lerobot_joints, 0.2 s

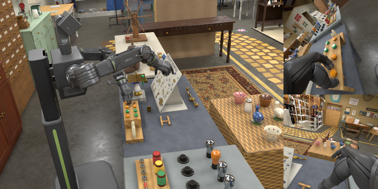R joints 3 112 8 112 99 -49 65, 501 -360 398, 21 44 -87, 90 -44 0, 53, tips 12 -5 104, 12 84 105, 5 37 62, -8 34 55, -18 33 50. L joints 72 33 -97 122 54 -50 23, 364 -36 98, 0 0 -100, -27 96 0, 33, tips 13 -16 104, 20 -62 105, 5 -62 105, -8 -33 55, -18 -33 50. Torso joints 703. Base. Camera -21 -1568 961, 27 84 -46, 94 -34 -7
{"right_j1.pos": 3.4, "right_j2.pos": 112.0, "right_j3.pos": 8.4, "right_j4.pos": 111.7, "right_j5.pos": 99.1, "right_j6.pos": -48.7, "right_j7.pos": 64.7, "right_grip.pos": 65, "right_thumb_x.pos": 12.3, "right_thumb_y.pos": -4.8, "right_thumb_z.pos": 104.2, "right_index_x.pos": 12.3, "right_index_y.pos": 83.8, "right_index_z.pos": 105.1, "right_middle_x.pos": 5.2, "right_middle_y.pos": 36.8, "right_middle_z.pos": 62.0, "right_ring_x.pos": -8.2, "right_ring_y.pos": 34.0, "right_ring_z.pos": 55.3, "right_little_x.pos": -17.7, "right_little_y.pos": 32.6, "right_little_z.pos": 49.9, "left_j1.pos": 72.0, "left_j2.pos": 32.5, "left_j3.pos": -97.0, "left_j4.pos": 122.2, "left_j5.pos": 54.3, "left_j6.pos": -49.5, "left_j7.pos": 23.1, "left_grip.pos": 41, "left_thumb_x.pos": 12.8, "left_thumb_y.pos": -16.3, "left_thumb_z.pos": 104.2, "left_index_x.pos": 20.5, "left_index_y.pos": -62.0, "left_index_z.pos": 104.8, "left_middle_x.pos": 5.1, "left_middle_y.pos": -62.1, "left_middle_z.pos": 105.0, "left_ring_x.pos": -8.4, "left_ring_y.pos": -33.4, "left_ring_z.pos": 55.0, "left_little_x.pos": -18.0, "left_little_y.pos": -32.9, "left_little_z.pos": 50.0, "t1.pos": 703.4, "forward.pos": 0.0, "left.pos": 0.0, "turn_left.pos": 0.0}

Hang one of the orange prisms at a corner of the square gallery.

{"right_j1.pos": 3.3, "right_j2.pos": 112.0, "right_j3.pos": 8.4, "right_j4.pos": 111.7, "right_j5.pos": 99.1, "right_j6.pos": -48.7, "right_j7.pos": 64.6, "right_grip.pos": 65, "right_thumb_x.pos": 12.1, "right_thumb_y.pos": -5.3, "right_thumb_z.pos": 104.2, "right_index_x.pos": 11.7, "right_index_y.pos": 83.0, "right_index_z.pos": 105.0, "right_middle_x.pos": 5.2, "right_middle_y.pos": 36.9, "right_middle_z.pos": 61.2, "right_ring_x.pos": -8.3, "right_ring_y.pos": 34.0, "right_ring_z.pos": 55.3, "right_little_x.pos": -18.0, "right_little_y.pos": 33.1, "right_little_z.pos": 49.4, "left_j1.pos": 72.0, "left_j2.pos": 32.5, "left_j3.pos": -97.0, "left_j4.pos": 122.2, "left_j5.pos": 54.3, "left_j6.pos": -49.5, "left_j7.pos": 23.1, "left_grip.pos": 35, "left_thumb_x.pos": 12.8, "left_thumb_y.pos": -19.3, "left_thumb_z.pos": 104.2, "left_index_x.pos": 19.4, "left_index_y.pos": -59.0, "left_index_z.pos": 104.8, "left_middle_x.pos": 5.0, "left_middle_y.pos": -58.6, "left_middle_z.pos": 105.0, "left_ring_x.pos": -8.5, "left_ring_y.pos": -33.5, "left_ring_z.pos": 54.2, "left_little_x.pos": -17.8, "left_little_y.pos": -32.9, "left_little_z.pos": 50.1, "t1.pos": 703.4, "forward.pos": 0.1, "left.pos": 0.0, "turn_left.pos": 0.0}
